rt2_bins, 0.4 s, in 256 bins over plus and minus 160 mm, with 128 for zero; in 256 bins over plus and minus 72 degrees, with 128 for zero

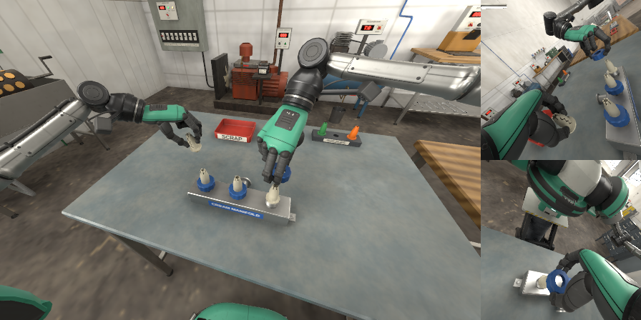R 405 -41 163, 0 0 -100, -88 48 0, 43, tips 15 17 124, 24 74 125, 6 75 125, -10 43 56, -22 42 51. L 504 206 156, 15 -33 -93, -42 83 -36, 17, tips 14 -29 124, 23 -61 125, 7 -61 125, -10 -43 56, -22 -42 51. Base. Head 7 35. Camera 146 12 432, 72 11 -68, 13 -99 -2

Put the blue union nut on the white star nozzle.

0 119 132 122 128 128 137 181 128 128 128 128 128 128 128 128 128 128 128 128 128 128 128 128 128 128 128 128 128 248 128 128 128 128 128 128 128 128 128 128 128 128 128 128 128 128 128 128 128 128
